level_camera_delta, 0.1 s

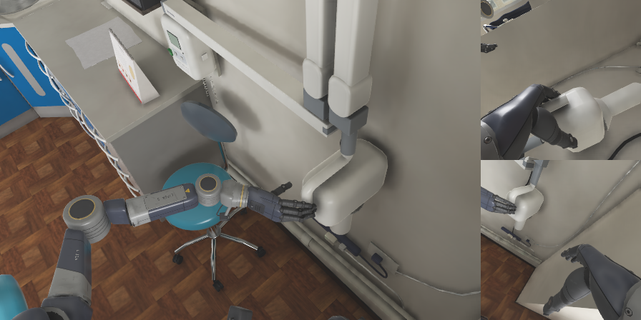R 38 690 138, 0 100 0, 78 0 62, 96, tips 15 -12 123, 21 106 124, 4 106 125, -13 107 122, -28 104 102. L 21 863 543, 84 27 47, -49 0 87, 91, tips 16 3 125, 21 -104 125, 4 -101 126, -13 -101 122, -28 -103 103. Camera 1979, -12 78 62, 99 15 0

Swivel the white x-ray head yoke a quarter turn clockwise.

R500500501 L498501507500498500484t500500500i500506501m500506500r500504501l500501500
